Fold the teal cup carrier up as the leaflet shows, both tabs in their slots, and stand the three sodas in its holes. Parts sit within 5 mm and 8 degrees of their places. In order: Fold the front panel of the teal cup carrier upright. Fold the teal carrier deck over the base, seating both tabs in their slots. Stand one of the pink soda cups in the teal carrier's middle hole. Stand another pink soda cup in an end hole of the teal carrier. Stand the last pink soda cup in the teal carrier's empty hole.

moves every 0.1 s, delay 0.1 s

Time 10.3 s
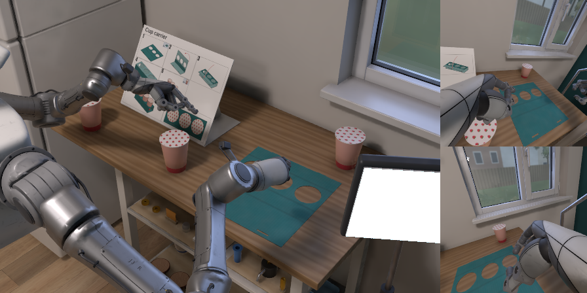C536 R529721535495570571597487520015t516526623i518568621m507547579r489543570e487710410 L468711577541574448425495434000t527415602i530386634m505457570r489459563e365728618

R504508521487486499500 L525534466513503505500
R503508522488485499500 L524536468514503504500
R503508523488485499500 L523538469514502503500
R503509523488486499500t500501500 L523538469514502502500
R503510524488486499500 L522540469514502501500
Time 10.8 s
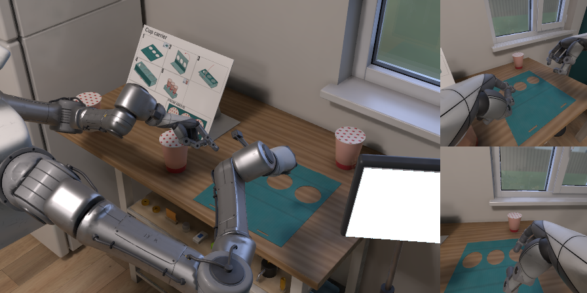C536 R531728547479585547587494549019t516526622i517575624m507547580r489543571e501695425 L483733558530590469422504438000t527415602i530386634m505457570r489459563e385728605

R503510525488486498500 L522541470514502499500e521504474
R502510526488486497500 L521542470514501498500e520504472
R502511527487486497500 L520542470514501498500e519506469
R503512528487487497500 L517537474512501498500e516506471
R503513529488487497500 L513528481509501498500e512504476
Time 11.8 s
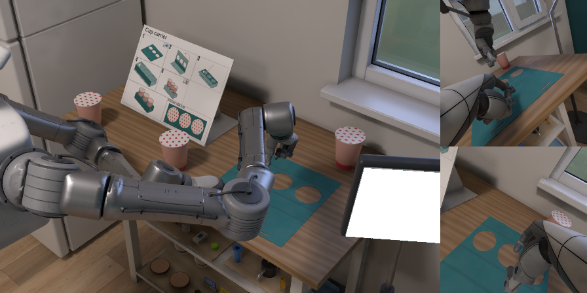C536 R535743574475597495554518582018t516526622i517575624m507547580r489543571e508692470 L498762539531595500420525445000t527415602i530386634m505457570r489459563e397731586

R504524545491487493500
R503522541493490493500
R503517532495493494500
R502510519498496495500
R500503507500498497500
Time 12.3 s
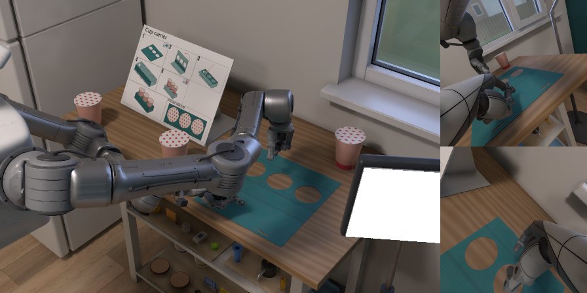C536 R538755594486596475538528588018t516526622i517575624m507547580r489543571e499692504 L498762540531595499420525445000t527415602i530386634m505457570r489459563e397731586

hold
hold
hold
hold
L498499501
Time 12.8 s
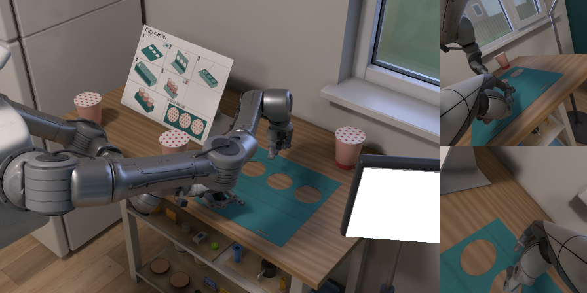C536 R539756596489596475537528589018t516526622i517575624m507547580r489543571e497692507 L498762539531595499420525445000t527415602i530386634m505457570r489459563e397731586

R496498499 L498498501
hold
L498499500
L498499500
hold
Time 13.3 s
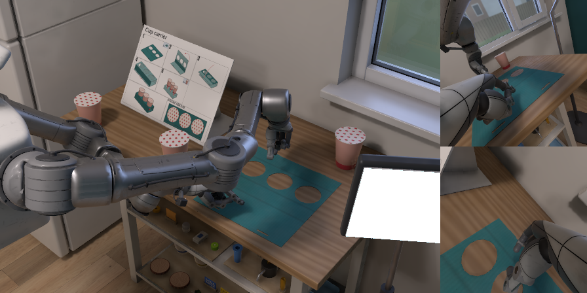C536 R538756596489596475537527589018t516526622i517575624m507547580r489543571e498693506 L498762540531595499420525445000t527415602i530386634m505457570r489459563e397731586

R498499499 L499501500
R498505498 L500512500
R498511497 L501523500
R498508497 L500523500
R498502499 L499517500e498503498
L498511499
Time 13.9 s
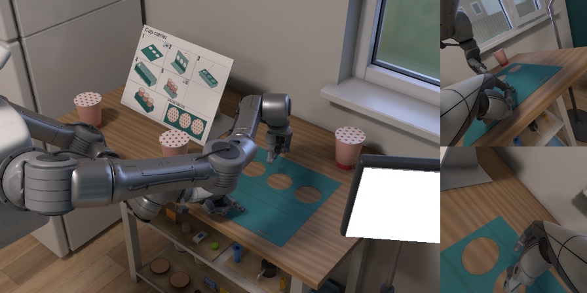C536 R538760595489596475537528589018t516526622i517575624m507547580r489543571e497694506 L499769540531595499420525445000t527415602i530386634m505457570r489459563e396734584

L497507499i501496498
L495506497i501497498
L494504494i500498498
L491503489i500499498
L487501484i500500498
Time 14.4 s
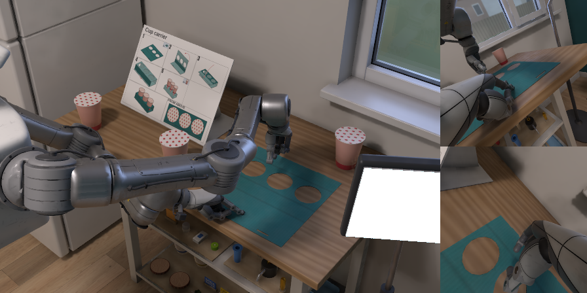C536 R538760596489596475537527589018t516526622i517575624m507547580r489543571e497695506 L497772538532595500421527445000t527415602i531379631m505457570r489459563e394735583

L485500482i499503499
L485500483i500502498e500503494
L486500484i499504500e501501495
L487499484e504498497
L488499486e506495500
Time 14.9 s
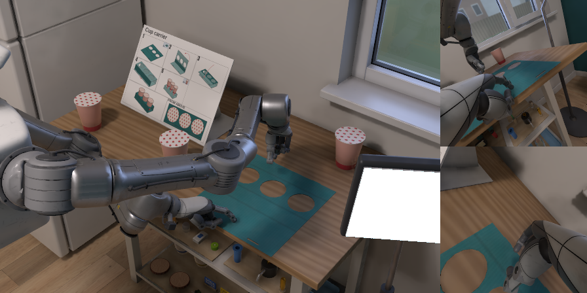C536 R538759596489596475537527589018t516526622i517575624m507547580r489543571e497694506 L491773530532595499421526445000t527415602i531378628m505457570r489459563e393738580

L491498490i500503502e506493502
L495493495i500503502e505493502
L496487499i500504502
L486487502i500502502
L472491503i500500501
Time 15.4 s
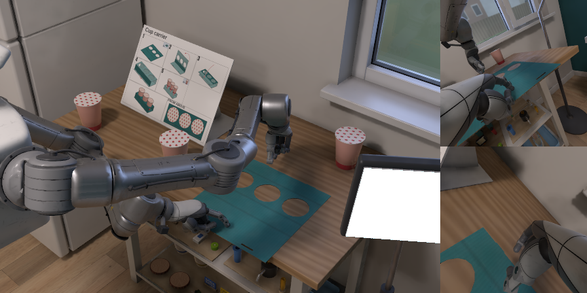C536 R538760596489596475537527589018t516526622i517575624m507547580r489543571e497694506 L487770526531595499420526445000t527415602i531382630m505457570r489459563e396736581

L465497504i500500501
L467501504i500499500e484507513
L480502503
L492501501
R499499499
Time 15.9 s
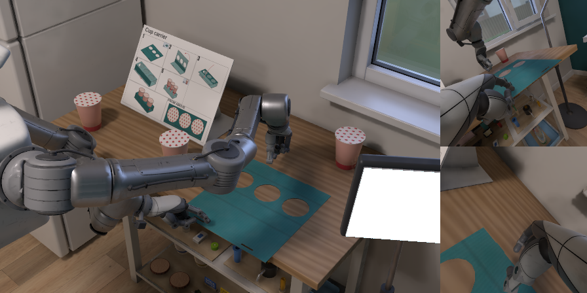C536 R538759596489596475537527589018t516526622i517575624m507547580r489543571e497694506 L473769527531595499420526445000t527415602i531382631m505457570r489459563e389739586

hold
hold
hold
R498498498500501500500 L499501501
R499499496 L499504502
R499499497500501500500 L498505502
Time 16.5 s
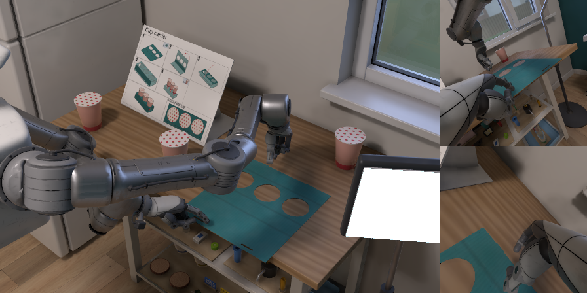C536 R538759595489596475538527588018t516526622i517575624m507547580r489543571e498695505 L473770528531595499420525445000t527415602i531381631m505457570r489459563e388739587

L498505501
L499505500
L499504500
L498502500
L498502500
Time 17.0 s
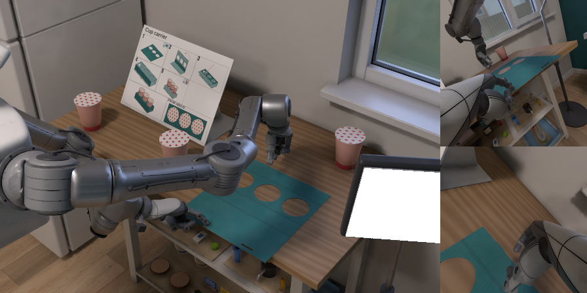C536 R538759595488596475539528588018t516526622i517575624m507547580r489543571e498695505 L473772528531595499420526445000t527415602i531381631m505457570r489459563e387740586

hold
R498499498 L499501500i500501501
R495499495
R492499492 Li500502501
R490499489
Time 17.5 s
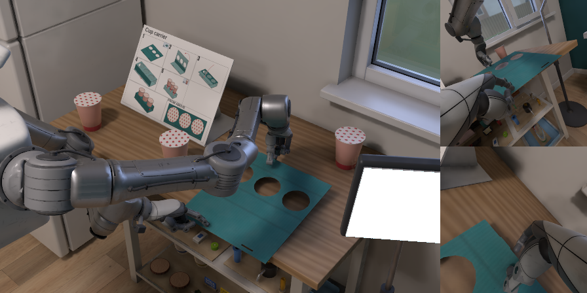C536 R538760594489596475539528588018t516526622i517575624m507547580r489543571e498695503 L473773528531595499420526445000t527415602i531381631m505457570r489459563e387741586

R489499488 L499498500i499501500
R490498489e506498487 L500493500i499501500
R492497491e504498491 L501487503
R494497495 L507485510
L513487517e506488511
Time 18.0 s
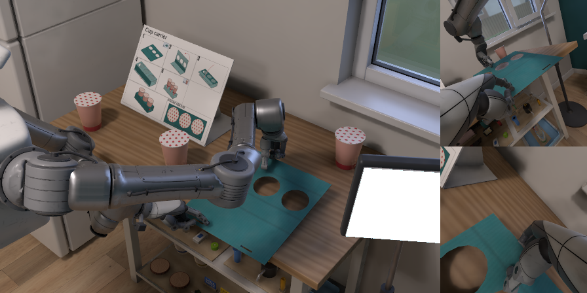C536 R533759588489596475539527588018t516526622i517575624m507547580r489543571e502695495 L473770528531595499420525445000t527415602i531382631m505457570r489459563e387740587

L515492520i501499500e505488513
R499498501 L514496520e502491511
L510503515e499495507
L506507509
L502511504
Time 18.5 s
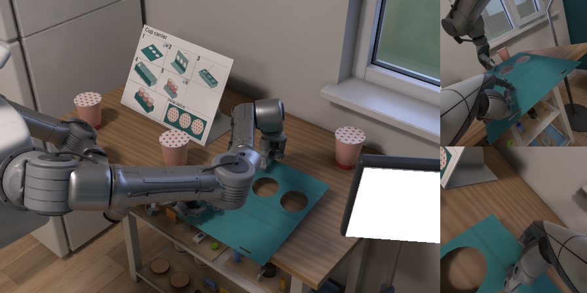C536 R533759588488596475539528588018t516526622i517575624m507547580r489543571e502695494 L481768537530595499420525445000t527415602i531381631m505457570r489459563e389735592

L499514501
L497515500
L495514499
L496511500i499504501
Li498506502
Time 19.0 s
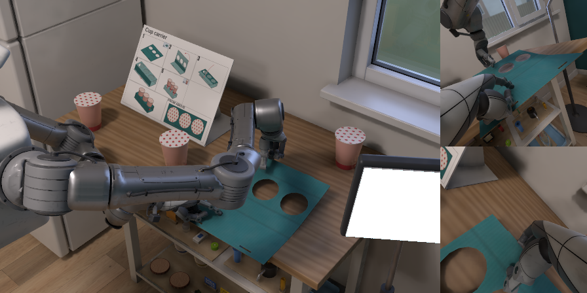C536 R533759588488596475539528588018t516526622i517575624m507547580r489543571e502695494 L481774538532595500421527445000t527415602i533375628m505457570r489459563e387738591

L499506501i497507503
Li497508504
Lt500501501i496509504
Ri500499499 Li496511505
R500499500 Li496512505
Lt500501502i496513505
R500498500 Li495514506
Lt500501502i495515506
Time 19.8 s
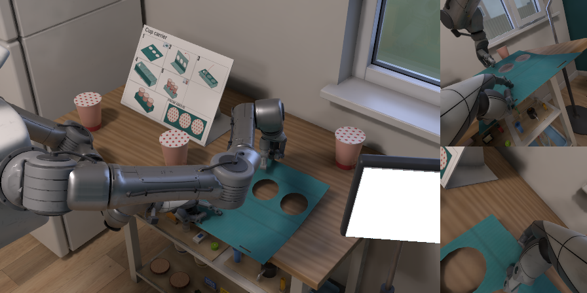C536 R533759588488596475538528588018t516526622i517575623m507547580r489543571e502695494 L481774538534594500421528446000t527414602i533374627m505456570r489459563e386738591

Lt500501501i495515506
R499499500 Li495516506
R498496499 L498507501i495517507
R496490497 L498509501i495519507
R494481494 L498511501t500501500i495520507
R492473490i500500501 L498513501i495522507
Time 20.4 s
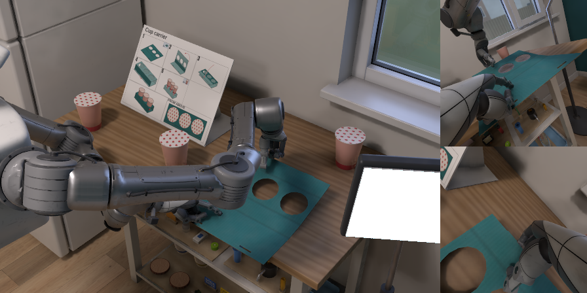C536 R533757588489596475538528588018t516526622i517575623m507547580r489543571e503695493 L481774538534594500421529446000t527415602i532375628m505456570r489459563e386738591

R490467487502500499500 L498514501e502500499
R487464484503500499500i500499500 L499516501i494523508
R485463481505500498500i500498499 L499516501i494524508
R483465478508500497500i500497499e509488461 Lt499503504i494525508
R483471479509500497500e507489462 Li494526508
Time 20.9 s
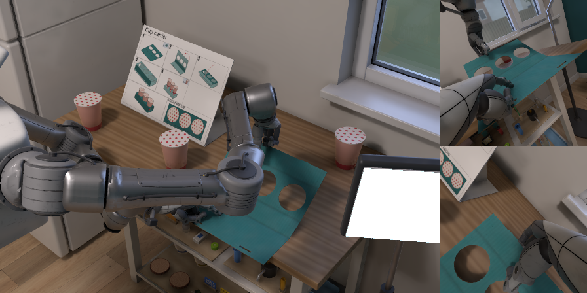C536 R527740580492598480539522589019t516526622i517576624m507547580r489543571e508689480 L481775538536593501422531446000t528413599i532374628m505456570r489459563e386738592

R486479482507500498500e504493471 Lt499504505i494527509
R494491492505500499500i500498499e501500485 Lt499504506i494528509
R503505504503500499500 Li493530509
R511519514502500499500 Lt499505506i493531509
R516529520503500499500 Lt499505506i493532509
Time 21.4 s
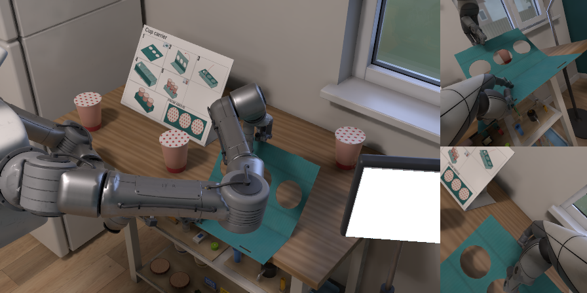C536 R523733575497600492540508591018t516526622i517575623m507547580r489543571e509688469 L481775538537593501422531446000t528413600i532375628m505456570r489459563e386738592

R517535521505500498500 Li493533508
R515538519507500497500 Lt499505506i493533508
R513539516508500496500i500499500 Li493534508
R511540512508500496500 Lt499505506i493536508
R508537509510500495500
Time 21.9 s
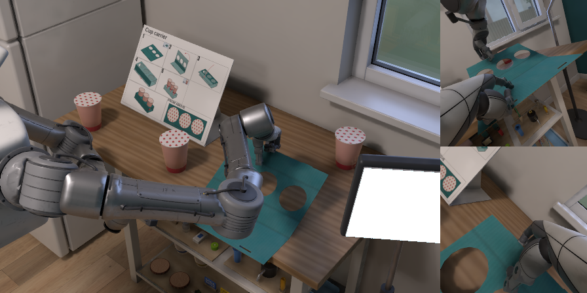C536 R530750585500600501540499591018t516526622i517574623m507547580r489543571e506699474 L481774538537593501422532446000t527414602i532376629m505456570r489459563e386738592

R504530505513500494500i500501500 Lt499505506
R501523501515500493500
R500518500516500493500 Lt499506505
R499512499517500492500i500499499
R497505498517500492500t500502501i500496499
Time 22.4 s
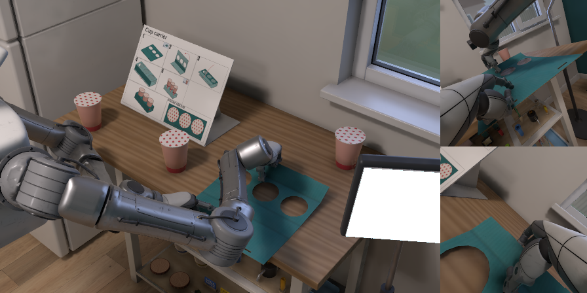C536 R533764588510597522539476589020t516525621i517576624m507547580r489543571e500716468 L481774538537593501422532446000t527414602i532376629m505456570r489459563e386738592

R495500496518500492500t500506500i501493498m500500498r500500498
R494498494518500493500t500508499i501490497m500500496r500500497 Li493535507
R492497491515500494500t500507499i501492497r500500497
R490496488510500495500t500503500i501496499m500500497r500500497 Li493535507
R490497488506500497500i501495499m500500497r500500497 Li493536507
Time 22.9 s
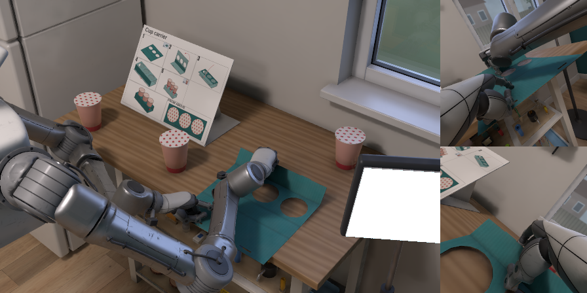C536 R531762587521585548535447578011t517532621i518572623m507547577r489543568e488735459 L481774538537593501422532446000t527415602i532377629m505457570r489459563e386738592

R492499490i501495499m500500497r500500497
R494500494t499494501i500501499m500500503r500500505
hold
R498501498m500500505
Ri501496498m500500505
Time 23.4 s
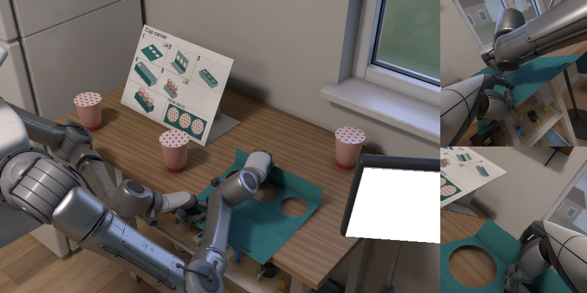C536 R528761583523582552533443575019t516528622i517579625m507547578r489543571e483739454 L481774538537593501422532446000t527415602i532378630m505457570r489459563e386738592

Ri501494498m500500505
R498501499i501493498m500500504
R495501495498500501500i501491497 Lt499504506
R492501491495500503500i502490497
R489502488491499504500i502488496e518478489
